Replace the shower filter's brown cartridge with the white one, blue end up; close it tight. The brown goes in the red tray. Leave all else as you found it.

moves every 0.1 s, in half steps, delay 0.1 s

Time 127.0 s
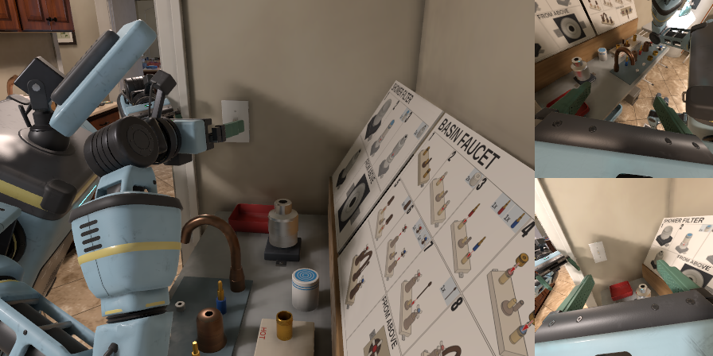C520 R473539424543508590590493458110e454600333 L434562488542549424410514460110e385589579

hold
Re493488480
Re482468454
Re474454440
Re471448443
Re469450447
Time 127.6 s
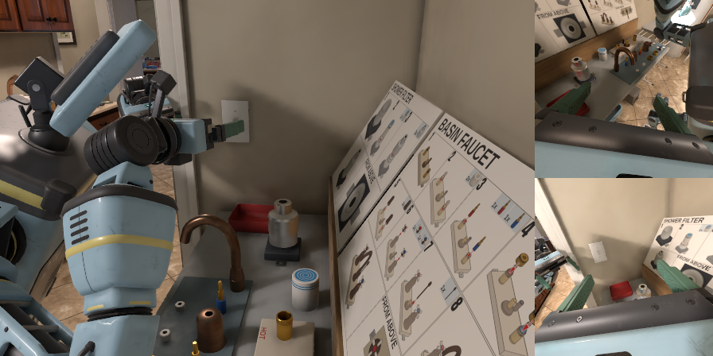C520 R473539424543508590590493457110e449591322 L434562488542549424410514460110e385589579

Re468448451
Re469450458
Re469448464
Re468450466
Re472454474
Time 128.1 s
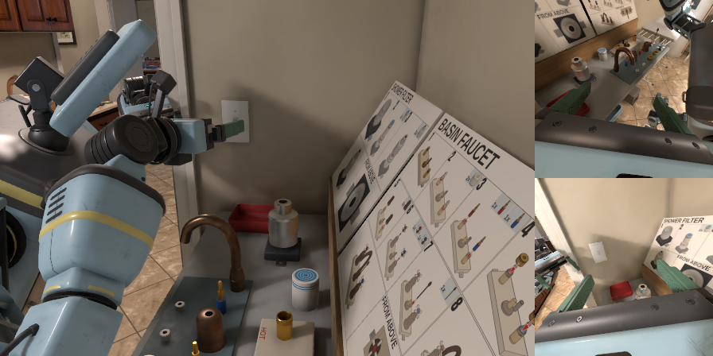C520 R473539424543507590590494457110e441577311 L434562488542549424410514460110e385589579

R500502500e474456479
Re475458482
Re476458484 Le500500500
Re474458485
Re477462489
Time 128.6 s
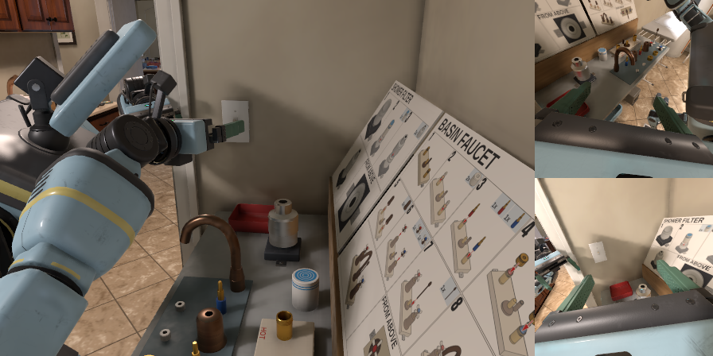C520 R473539424543507590590494458110e434566306 L434562488542549424410514460110e385589579

Re480466492
R500500500498500499500e480466492
Re480468492
Re479466494
Re479468494
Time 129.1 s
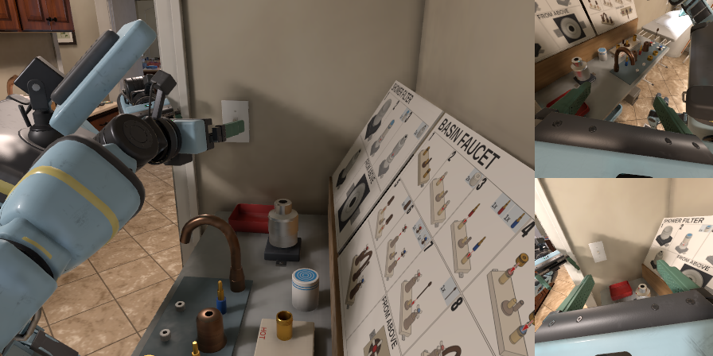C520 R473539424543507590590493458110e428556304 L434562488542549424410514460110e385589579

Re478466496
R500502500e477466498
Re478466500
Re478466500
hold
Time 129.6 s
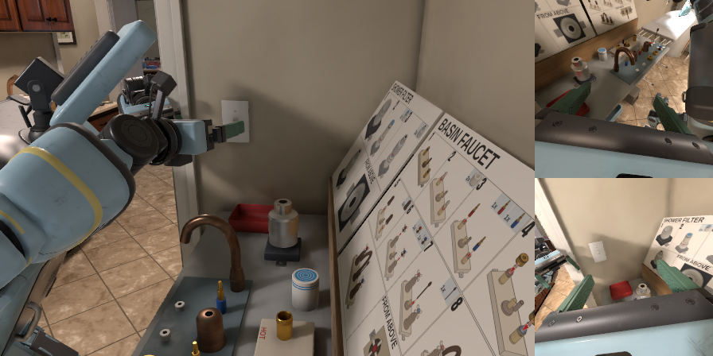C520 R473539424543507590590493458110e423547303 L434562488542549424410514460110e385589579

R500500500
hold
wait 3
Re504506500
Re513520499
Re518530498
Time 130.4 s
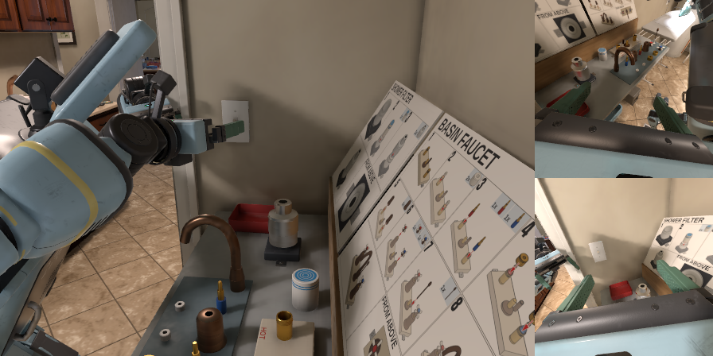C520 R473539424543507590590493458110e423548303 L434562488542549424410514460110e385589579

Re520534499
Re519530501
Re516526502
Re518530503
Re518530503
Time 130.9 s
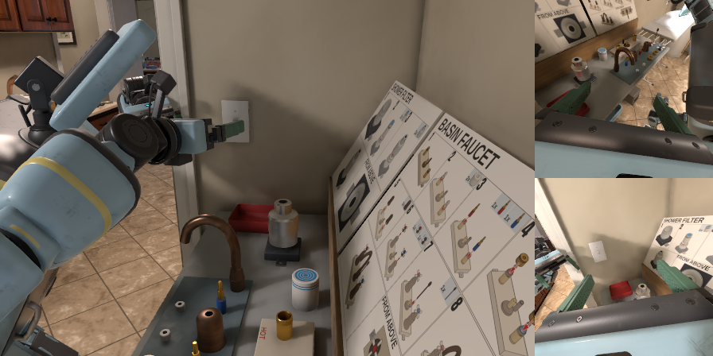C520 R473539424543508590590493458110e429557304 L434562488542549424410514460110e385589579

Re519530505
Re519528507
R499500502e517528505
Re519532505
Re520534508
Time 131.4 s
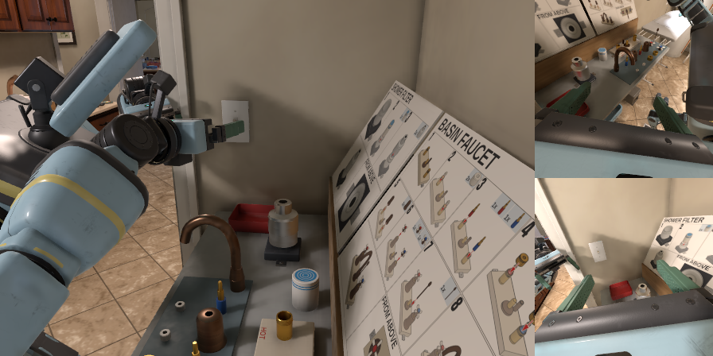C520 R473539424543508590590493458110e434565305 L434562488542549424410514460110e385589579

R500500500501500503500e522532511
R506506507499504514500e525514514
R514516514497510529500e527496524
R521526523494518547500e539480537
R527536530493526562500e547466551
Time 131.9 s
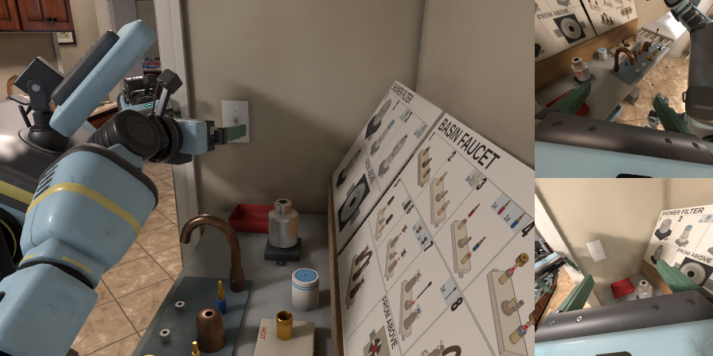C520 R475542426546516588588506453110e441567311 L434562488542549424410514460110e385589579

R530538533495532567500e548460558
R531540531496538565500e547462561
R530538529495542562500e543458566
R528538528496546561500e539456571
R526536527497552557500e533456573
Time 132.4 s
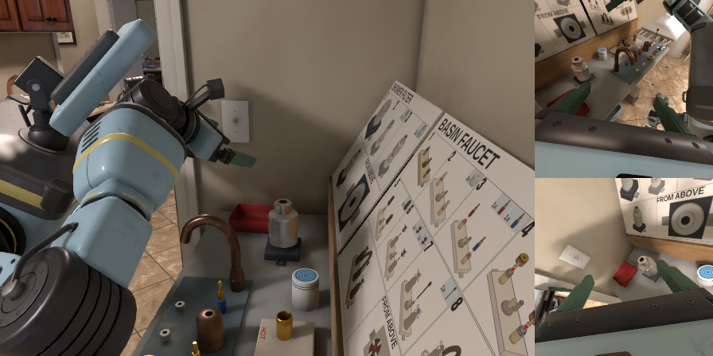C520 R483552434552550569550548428110e453556329 L434562488542549424410514460110e385589579

R527536525497554552500
R525534525496558548500
R523532524497560546500
R528538533507564548500
R537546547519570550500
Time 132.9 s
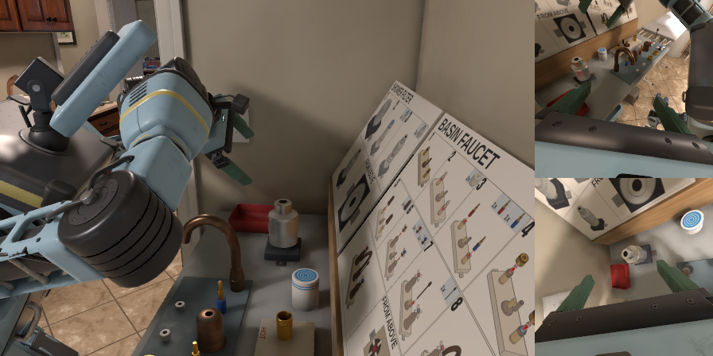C520 R490561441551577540481555419110e460547350 L434562488542549424410514460110e385589579

R540552552523576550500
R539552550523578550500e516508579
R534550544518578546500
R531550536513578544500
R527550530505574543500
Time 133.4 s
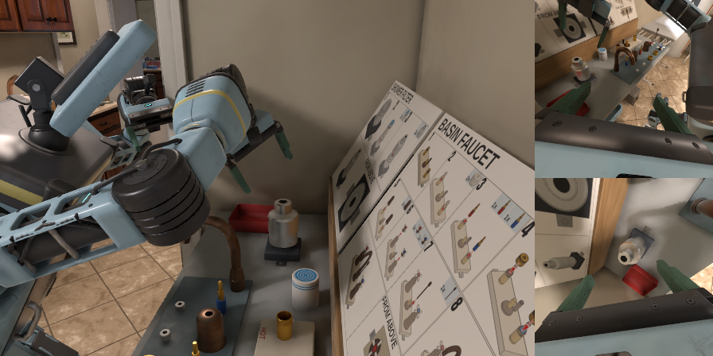C520 R500575454534591524414540469110e464550373 L434562488542549424410514460110e385589579

R522546521496568543500
R519544516491564539500
R518542514489560534500
R513532510488546525500
R509520506492532516500
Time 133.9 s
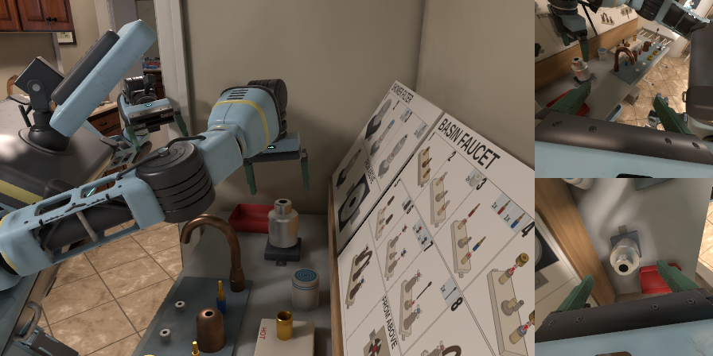C520 R505587460506600505404505526110e461554396 L434562488542549424410514460110e385589579

R505512504494518509500
R504508501496510505500
hold
R502502501500502500500
hold
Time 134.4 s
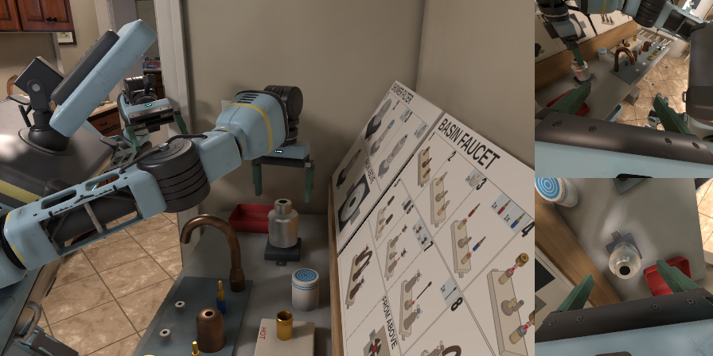C520 R506590460500600500408500539110e459554402 L434562488542549424410514460110e385589579

hold
R500522500500496500480
R500548500500494500500
R499566502500492500500
R499570502500490500500
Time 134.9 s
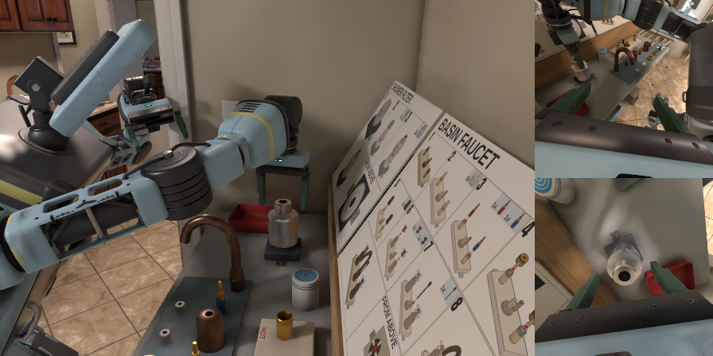C520 R506599461500600500406500535090e462559400 L434562488542549424410514460110e385589579

R499560502
R500542500500498500500
R498520499
R500506500
hold
